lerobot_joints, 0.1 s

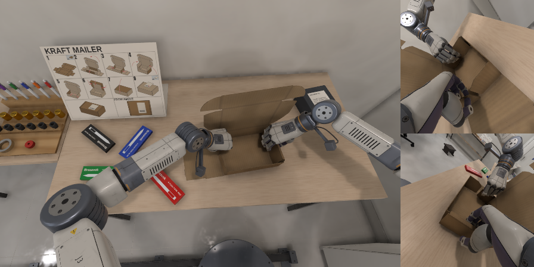R joints 54 35 -65 78 95 -68 -66, 544 -124 36, 0 0 -100, -10 99 0, 22, tips 15 28 124, 21 65 125, 4 66 125, -12 65 122, -27 67 109. L joints 60 40 -82 93 81 -41 -45, 550 87 33, 25 1 -97, -7 100 0, 0, tips 17 -36 106, 20 -49 107, 6 -45 63, -10 -43 56, -22 -42 51. Torso joints 724. Base. Camera 252 166 728, 47 -1 -88, -5 -100 -2
{"right_j1.pos": 53.6, "right_j2.pos": 35.4, "right_j3.pos": -64.8, "right_j4.pos": 78.5, "right_j5.pos": 94.8, "right_j6.pos": -68.4, "right_j7.pos": -66.1, "right_grip.pos": 23, "right_thumb_x.pos": 14.6, "right_thumb_y.pos": 28.4, "right_thumb_z.pos": 124.3, "right_index_x.pos": 20.7, "right_index_y.pos": 65.1, "right_index_z.pos": 124.9, "right_middle_x.pos": 4.1, "right_middle_y.pos": 65.8, "right_middle_z.pos": 124.8, "right_ring_x.pos": -12.2, "right_ring_y.pos": 65.0, "right_ring_z.pos": 121.7, "right_little_x.pos": -26.8, "right_little_y.pos": 67.1, "right_little_z.pos": 108.7, "left_j1.pos": 60.2, "left_j2.pos": 40.3, "left_j3.pos": -82.4, "left_j4.pos": 92.8, "left_j5.pos": 80.8, "left_j6.pos": -41.5, "left_j7.pos": -45.1, "left_grip.pos": 0, "left_thumb_x.pos": 17.5, "left_thumb_y.pos": -36.4, "left_thumb_z.pos": 105.6, "left_index_x.pos": 19.6, "left_index_y.pos": -49.3, "left_index_z.pos": 107.0, "left_middle_x.pos": 6.5, "left_middle_y.pos": -45.0, "left_middle_z.pos": 62.6, "left_ring_x.pos": -10.0, "left_ring_y.pos": -43.3, "left_ring_z.pos": 55.6, "left_little_x.pos": -21.9, "left_little_y.pos": -41.8, "left_little_z.pos": 50.7, "t1.pos": 723.9, "forward.pos": 0.0, "left.pos": 0.0, "turn_left.pos": 0.0}

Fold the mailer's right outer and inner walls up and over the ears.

{"right_j1.pos": 53.2, "right_j2.pos": 35.6, "right_j3.pos": -64.9, "right_j4.pos": 79.2, "right_j5.pos": 94.5, "right_j6.pos": -68.0, "right_j7.pos": -65.7, "right_grip.pos": 19, "right_thumb_x.pos": 14.6, "right_thumb_y.pos": 32.9, "right_thumb_z.pos": 124.3, "right_index_x.pos": 20.6, "right_index_y.pos": 63.4, "right_index_z.pos": 124.9, "right_middle_x.pos": 4.1, "right_middle_y.pos": 63.3, "right_middle_z.pos": 124.8, "right_ring_x.pos": -12.2, "right_ring_y.pos": 61.5, "right_ring_z.pos": 121.7, "right_little_x.pos": -27.8, "right_little_y.pos": 64.6, "right_little_z.pos": 109.7, "left_j1.pos": 59.8, "left_j2.pos": 40.0, "left_j3.pos": -82.6, "left_j4.pos": 92.0, "left_j5.pos": 80.8, "left_j6.pos": -41.4, "left_j7.pos": -45.4, "left_grip.pos": 0, "left_thumb_x.pos": 19.2, "left_thumb_y.pos": -56.2, "left_thumb_z.pos": 91.7, "left_index_x.pos": 23.5, "left_index_y.pos": -32.1, "left_index_z.pos": 94.1, "left_middle_x.pos": 6.5, "left_middle_y.pos": -45.1, "left_middle_z.pos": 62.5, "left_ring_x.pos": -10.3, "left_ring_y.pos": -42.8, "left_ring_z.pos": 55.7, "left_little_x.pos": -21.5, "left_little_y.pos": -41.8, "left_little_z.pos": 50.6, "t1.pos": 723.5, "forward.pos": 0.0, "left.pos": 0.0, "turn_left.pos": 0.0}
